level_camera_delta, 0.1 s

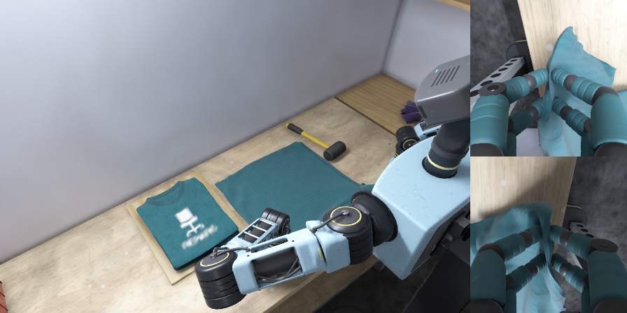R 561 1054 874, 8 99 -10, 68 -13 -72, 0, tips 18 -10 129, 19 6 128, -19 7 129, -19 -7 128. L 84 1053 552, 6 99 -10, -42 12 90, 0, tips 19 9 129, 19 -6 128, -19 -6 128, -19 8 129. Base. Camera 2049, -3 71 71, 100 5 0

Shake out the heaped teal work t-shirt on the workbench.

R509509485497499498500t500519490i500474483m500472482r500526483 L510509486498501498500t500482490i500526483m500525483r500473482
